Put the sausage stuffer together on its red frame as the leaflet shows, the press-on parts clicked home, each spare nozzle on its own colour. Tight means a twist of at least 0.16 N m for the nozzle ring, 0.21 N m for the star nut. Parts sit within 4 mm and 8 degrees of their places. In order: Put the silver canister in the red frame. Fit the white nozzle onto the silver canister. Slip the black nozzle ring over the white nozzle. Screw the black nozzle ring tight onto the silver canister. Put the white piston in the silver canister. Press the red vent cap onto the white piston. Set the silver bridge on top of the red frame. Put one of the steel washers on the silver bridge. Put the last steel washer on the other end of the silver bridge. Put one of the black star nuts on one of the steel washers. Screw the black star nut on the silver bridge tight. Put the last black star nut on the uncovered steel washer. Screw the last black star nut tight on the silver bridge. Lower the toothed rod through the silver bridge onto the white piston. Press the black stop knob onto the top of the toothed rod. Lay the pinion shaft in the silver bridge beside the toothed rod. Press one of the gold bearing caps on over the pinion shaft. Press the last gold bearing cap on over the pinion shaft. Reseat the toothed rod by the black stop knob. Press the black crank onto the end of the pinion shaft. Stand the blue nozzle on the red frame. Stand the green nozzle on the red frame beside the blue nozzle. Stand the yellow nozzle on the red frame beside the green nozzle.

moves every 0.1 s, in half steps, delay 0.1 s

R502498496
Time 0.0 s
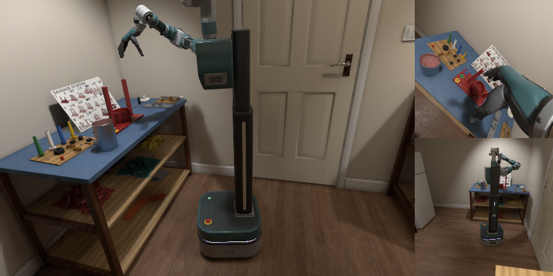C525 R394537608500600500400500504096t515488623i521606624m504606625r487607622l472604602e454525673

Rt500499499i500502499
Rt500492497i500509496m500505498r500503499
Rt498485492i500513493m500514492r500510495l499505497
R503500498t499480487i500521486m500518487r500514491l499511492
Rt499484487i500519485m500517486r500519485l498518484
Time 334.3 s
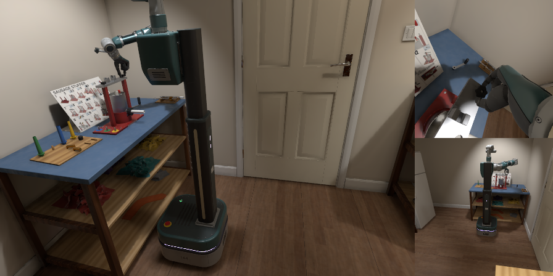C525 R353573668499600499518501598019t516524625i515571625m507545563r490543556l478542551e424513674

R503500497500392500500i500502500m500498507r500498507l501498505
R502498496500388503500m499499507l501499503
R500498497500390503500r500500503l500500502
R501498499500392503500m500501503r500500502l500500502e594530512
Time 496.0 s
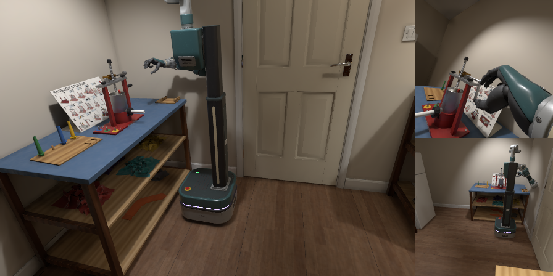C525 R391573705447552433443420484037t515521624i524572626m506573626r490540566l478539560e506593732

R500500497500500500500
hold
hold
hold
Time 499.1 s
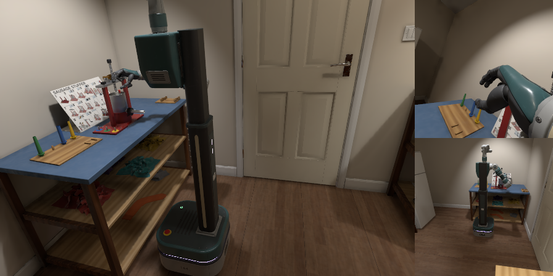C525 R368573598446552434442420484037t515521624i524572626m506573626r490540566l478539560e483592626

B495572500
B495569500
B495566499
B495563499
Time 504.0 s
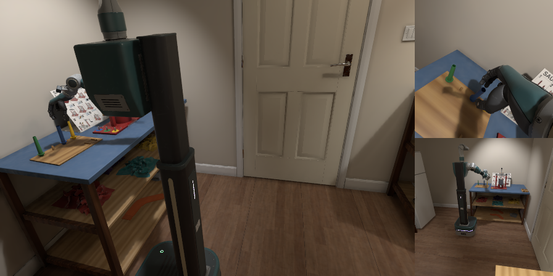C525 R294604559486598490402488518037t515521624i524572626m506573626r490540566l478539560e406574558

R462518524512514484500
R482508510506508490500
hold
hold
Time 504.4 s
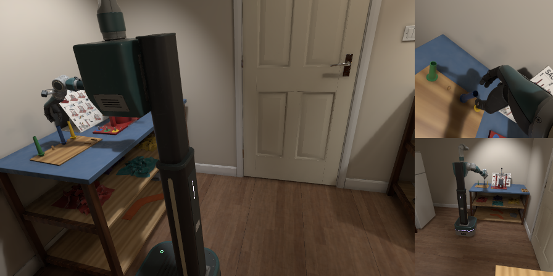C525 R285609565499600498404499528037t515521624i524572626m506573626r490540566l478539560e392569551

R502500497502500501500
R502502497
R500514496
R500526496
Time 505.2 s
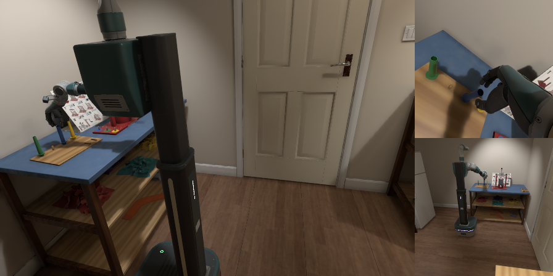C525 R285617565498600499404498528037t515521624i524572626m506573626r490540566l478539560e392572550

R502512497
hold
hold
R503498499t500503500i500496500m500496500
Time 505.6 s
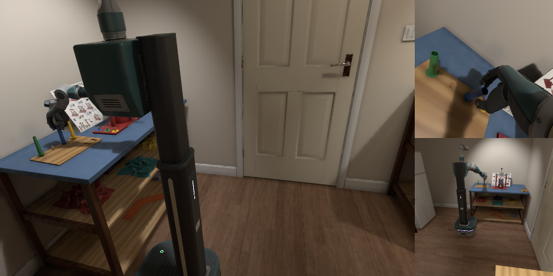C525 R285620565498600499404498528037t515521624i524572626m506573626r490540566l478539560e392573549

Rt500505500i500494500m500494500
Rt500505500i500494500m500494500
Rt500504500i500494500m500494500
Rt500504500i500494500m500494500
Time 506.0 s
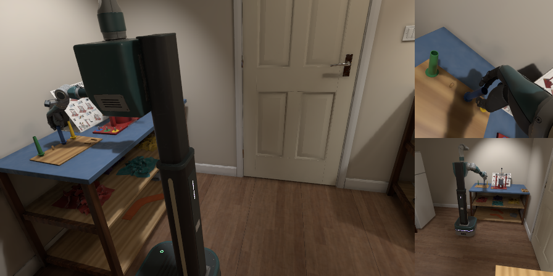C525 R285620565498600499404498528026t515526624i524566626m506567626r490540566l478539560e392573549

Rt500504500i500494500m500494500
Rt500504500i500494500m500494500
Rt500504500i500494500m500494500
Rt499500500i500499500m500494500
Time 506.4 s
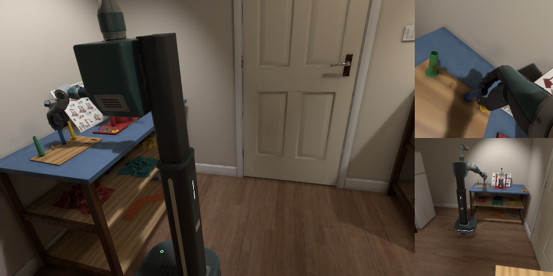C525 R285620565497600499404498528016t515529625i524560626m506560626r490540566l478539560e392573549

Rt500504499i500497499m500498499
Rt501510497i499496498m500497497r500500499l501501498
Rt501512497i499495498r500500497
Rm500496498l501500497
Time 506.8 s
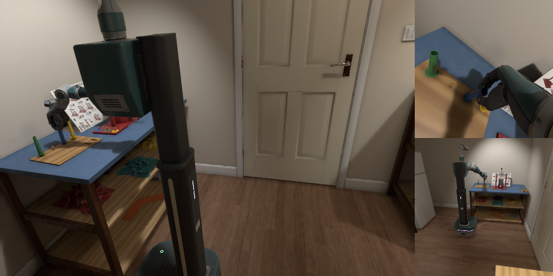C525 R285620565498600499404498528014t515530624i524558626m507559625r490540565l479539559e392573549

Ri499494498m499495498r500500497l501500497
Rr500500497
Rr500500497l500500498
Rt501511497m500495498r500500497l500500498
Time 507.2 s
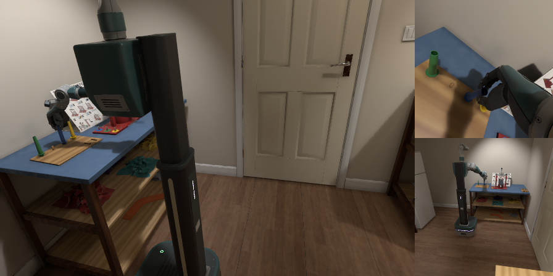C525 R285620565498600499404498528013t515530624i524558626m506558625r490540561l479540555e392573549

R502494497l500500498
R502478497i499493498r500501497l500501498
R501458498l500501498
R506448501501504498500
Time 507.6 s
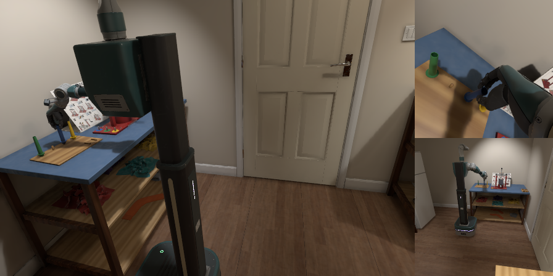C525 R285618565497600499404498528013t515530624i524558626m506558625r490541558l479540553e393573549

R515452507499510497500t501512497r500501499l500501499
R533464518498522496500l500501499
R552480534498534496500i498493498r499501499e533496527
R567492551498546496500t501513497m500495498r499501499
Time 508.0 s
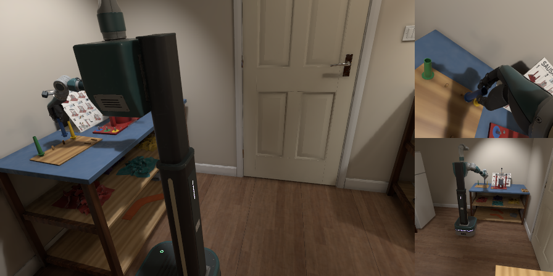C525 R290609568500600499408500539013t515531624i525558626m506558625r490542557l478541551e394571552

R573498564498552496500t501514496i498492497m500494498
R569502571499554497500r500501499
R562504578502554497500
R556502584503554499500
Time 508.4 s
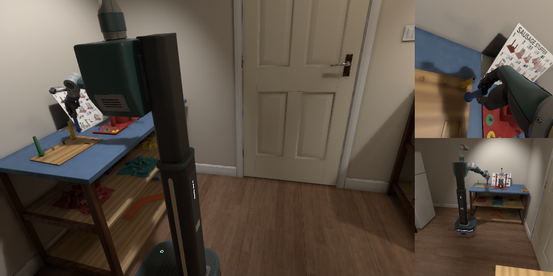C525 R304609583501600497429503570012t515531624i525558626m506558626r490543556l478542551e404571558

R552502584503554499500
R548500582503552499500
R542496573504546500500
R534496556503536502500
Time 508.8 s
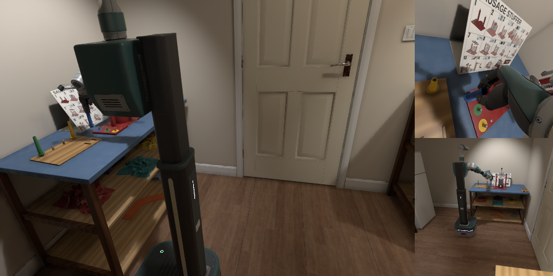C525 R315610601500600497461502592012t515531624i525558626m506558626r490543556l478542551e406571560

R524498538503526502500
R515498518502516501500
R505498503
hold
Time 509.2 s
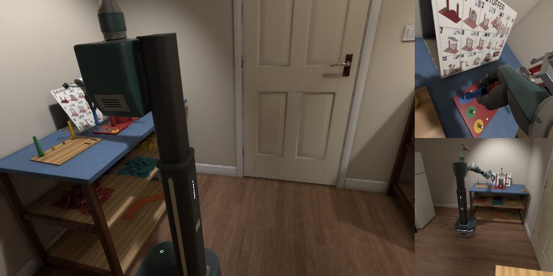C525 R319610608498600499477501597012t515531624i525558626m506558626r490543556l478542551e406570560

hold
hold
R501502498503500499500
R503506499
R502508497
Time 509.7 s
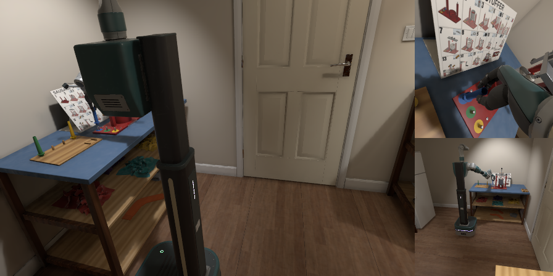C525 R319610608499600499477500597012t515531624i525558626m506558626r490543556l478542551e406570560

R502508497
R502510497
R502510497
R502508497
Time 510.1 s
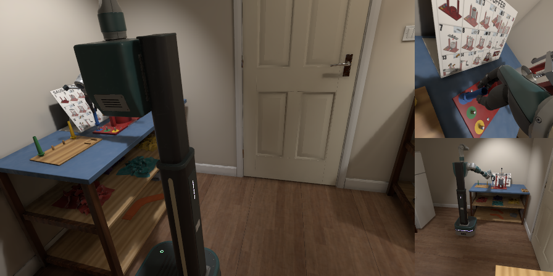C525 R319613608499600500477500597012t515531624i525558626m506558626r490543556l478542551e406571560

R501508498502500501500
R501510498
R502510497
R504508498
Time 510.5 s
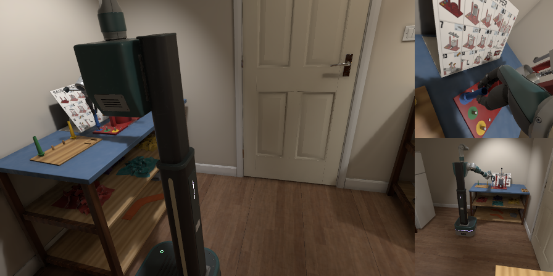C525 R318615608498600500477499597012t515531624i525558626m506558626r490543556l478542551e406572559

R503508499
R501508498
R500508496
R502508497
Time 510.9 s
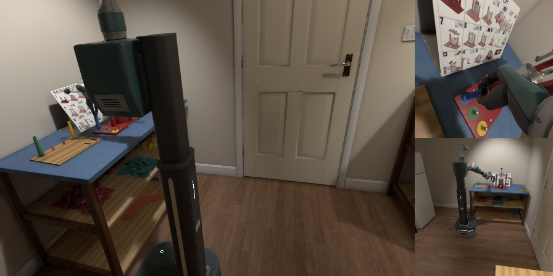C525 R319617609498600500477499597012t515531624i525558626m506558626r490543556l478542551e406572559

R502510497e499496502
R502510497
R501508498
hold
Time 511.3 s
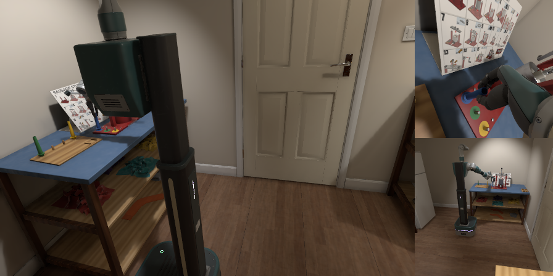C525 R319620608499600500477499597012t515531624i525558626m506558626r490543556l478542551e406572559

R502498497
hold
hold
hold
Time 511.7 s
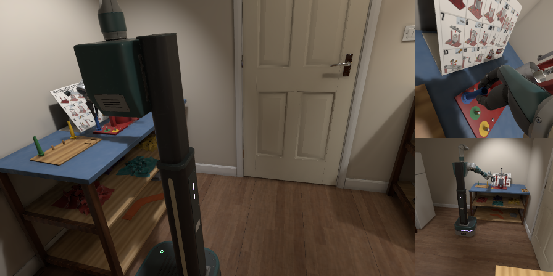C525 R319620608498600500477499597012t515531624i525558626m506558626r490543556l478542551e406572559

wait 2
Rt502511497i498493498m500495498
Rt501504499i499497499m500498499
Rt500499500i500501500m500501500
Ri500501500
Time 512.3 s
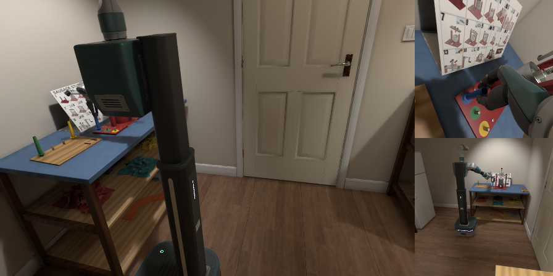C525 R319620608498600500477499597014t516530625i524558626m507558626r490543556l478542551e406572559

Rt500499500i500502500m500502500
Rt500498500i500502500m500503500
Rt500495500i500506500m500507500r500500501l500500501
Rt500492500i500511500m500511500r500498504l500499504
Rt500495500i499509500m500508500r500499503l500499503
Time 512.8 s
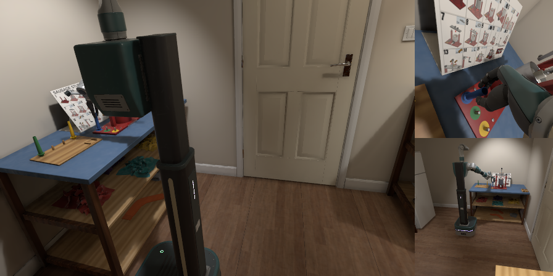C525 R319620608498600500477499597023t515526625i525564626m507564626r490543556l478542551e406572559

Rt500499500r500498506l501498505
Rl500500503
Rr500500504l500500503
R501494498i500499500m500499500r500500502l500500502
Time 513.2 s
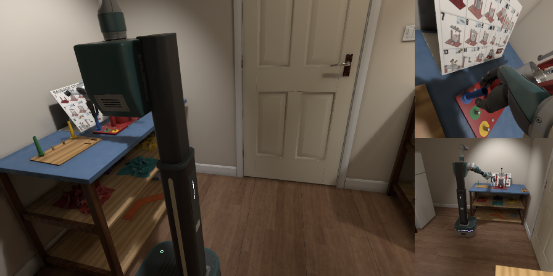C525 R319620608498600500477499597033t515523625i524571626m507571626r490540563l478540557e406572559

R501476498r500500502
R500456496500498500500r500500502
R495448485500496500500l501500501
R484450469500494500500r500500501
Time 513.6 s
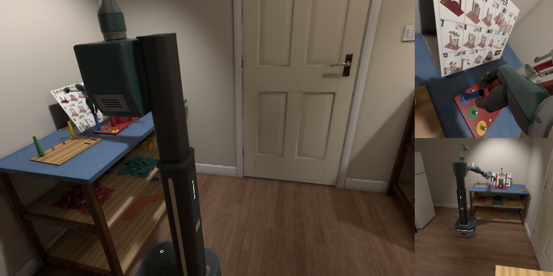C525 R318614608498600500476499597032t516523625i524570626m507570626r490540565l478540558e406571560

R468464445500490500500
R454476422500484500500l500499501
R448488409500482500500
R444494404500482500500
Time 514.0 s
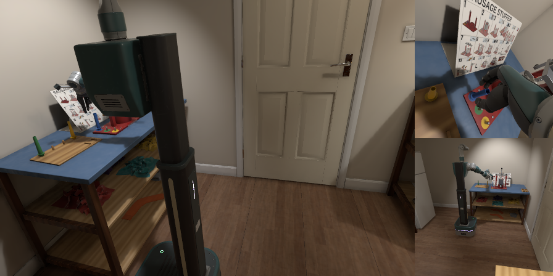C525 R311608596498600500468499595032t516523625i524570626m507570626r490540566l479539560e403571558

R444500404498482499500e460504470
R444502404498482499500e458502469
R446504405500482500500e458504465
R447504404500482500500e457504459
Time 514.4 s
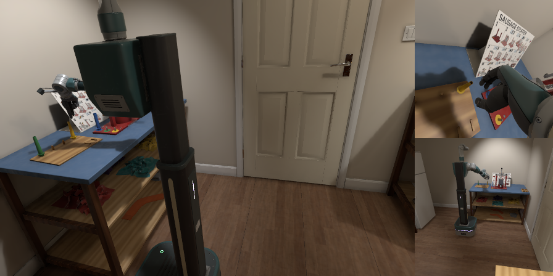C525 R299608576499600499455500589032t516523625i524570626m507570626r490540566l478539560e395572552

R445502403499482502500e455502458
R445502403499482502500e455500455
R447502404500482500500e454496453
R446500405500480500500
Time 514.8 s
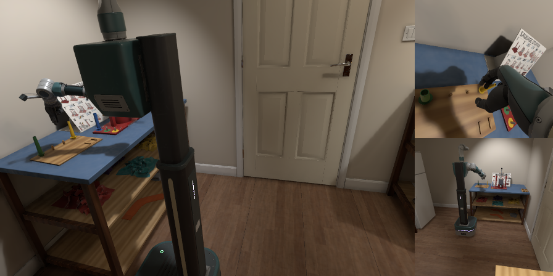C525 R287609556499600499444500583032t516523625i524570626m507570626r490540566l478539560e386573543

R446500408500480500500
R450498413499482502500
R461498429499486502500
R473498448500490500500
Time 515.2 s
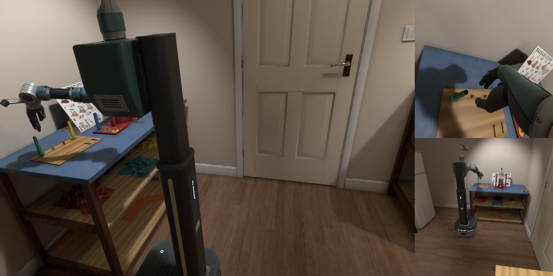C525 R276609537499600498433500574032t516523625i524570626m507570626r490540566l478539560e377571533

R486498473
R497498489
hold
hold
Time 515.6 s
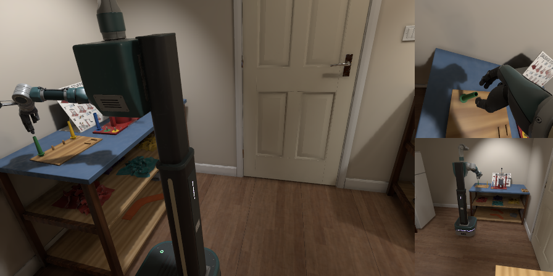C525 R273609532499600499431500572032t516523625i524570626m507570626r490540566l478539560e373570528

hold
hold
R500514496
R500528496
R502540497
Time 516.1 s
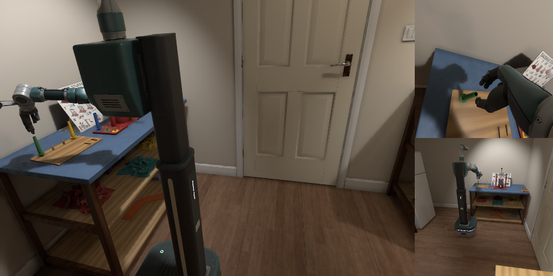C525 R273610532499600499431500572032t516523625i524570626m507570626r490540566l478539560e374570528

R501542498501500503500
R501536498
R502524497
R502512497
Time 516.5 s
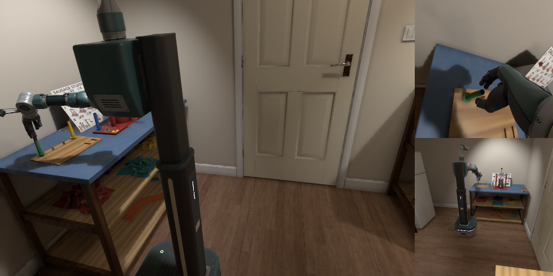C525 R272619532498600499431500572032t516523625i524570626m507570626r490540566l478539560e374573526

hold
hold
Rt499503500i500495500m500496500
Rt499506500i500493500m500494500
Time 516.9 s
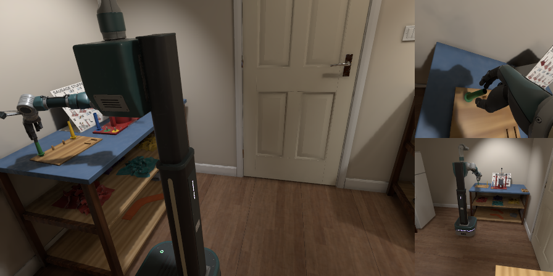C525 R272620532498600499431500572031t515523625i524570626m507570626r490540566l478539560e375573526

Ri500493500m500494500
Rt500505500i500493500m500494500
Rt500505500i500493500m500494500
Rt500505500i500493500m500494500
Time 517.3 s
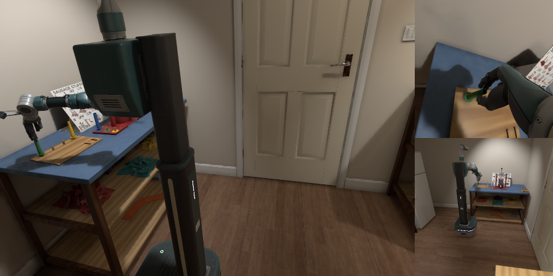C525 R272620532498600499431500572017t515530625i524561626m507562626r490540566l478539560e375573526

Rt500505499i500492499m500494499
Rt500501499i500493499m500494499
Rt501506498i499497498m500497498l501500499
Rt501512497i499497498m499497498r500500497l501501498
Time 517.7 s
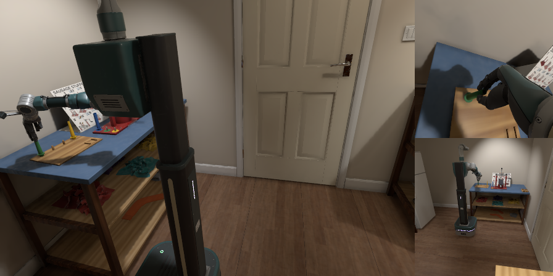C525 R272620532498600499431500572009t515531625i524554626m507556626r490540566l478539560e375573526

Rt502517495i498496498m499496497l501500497
Rt502515496r500500497l501500497
Rt501513496i498493497m500494497r500500497
Ri498492497m500493497r500500497l500500497
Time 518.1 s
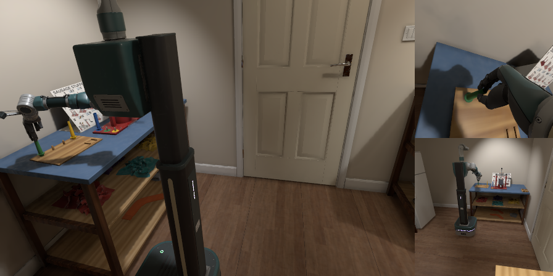C525 R272620532498600499431500572007t515535624i524556626m506557625r490540563l479539557e375573526

Rt501512496r500500497
R503496499
R503478499r500501497l500501498
R503456499
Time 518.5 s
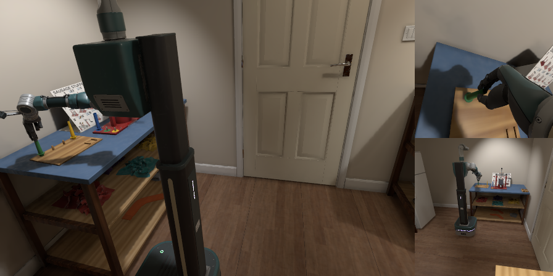C525 R273620532498600499431500572007t515534624i524555626m506557625r490540560l479539554e375573526

R505444503e496480518
R514448511501502498500r500501498l500501499
R528460534501510498500
R545474553498518499500
